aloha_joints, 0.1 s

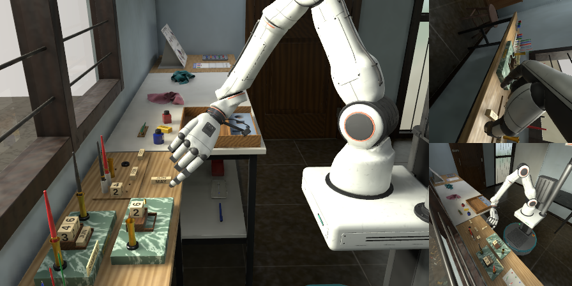R joints 41 22 125 -88 -67 5, 549 -159 46, 65 -6 -76, 13 99 3, 67, tips 22 6 177, 22 128 178, 9 62 105, -14 57 94, -30 55 84. Torso joints 478. Base. Camera 458 903 592, -2 -92 -39, -100 2 -1
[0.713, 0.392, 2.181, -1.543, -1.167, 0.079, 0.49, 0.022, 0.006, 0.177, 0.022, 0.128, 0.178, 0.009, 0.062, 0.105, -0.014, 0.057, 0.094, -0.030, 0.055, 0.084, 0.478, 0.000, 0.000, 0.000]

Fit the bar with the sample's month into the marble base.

[0.682, 0.337, 2.265, -1.403, -1.044, 0.024, 0.40, 0.022, 0.013, 0.177, 0.022, 0.120, 0.178, 0.009, 0.062, 0.105, -0.014, 0.057, 0.094, -0.030, 0.055, 0.085, 0.478, 0.000, 0.000, 0.000]
